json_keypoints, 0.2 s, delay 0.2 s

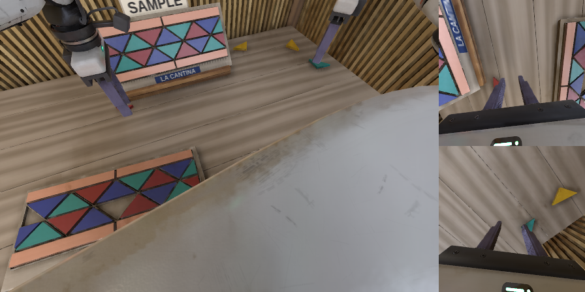R 442 -627 926, 0 1 -100, 52 -86 -1, 58. L 553 11 918, -1 0 -100, -99 17 1, 38. Base. Camera 128 -35 1264, 44 -27 -86, -52 -86 0
{"right": {"points": [443.1, -628.2, 1045.7, 422.2, -593.1, 926.2, 462.8, -660.2, 925.2]}, "left": {"points": [554.4, 11.1, 1038.4, 524.6, 16.0, 918.7, 581.3, 6.2, 918.0]}, "base": [0.0, 0.0, 0.000]}

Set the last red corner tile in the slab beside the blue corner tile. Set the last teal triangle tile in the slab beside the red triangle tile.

{"right": {"points": [455.9, -681.0, 1005.3, 435.9, -647.8, 885.2, 476.4, -715.0, 885.4]}, "left": {"points": [609.4, 26.1, 1005.8, 582.2, 36.3, 885.9, 636.4, 17.0, 885.8]}, "base": [0.1, 0.0, 0.000]}
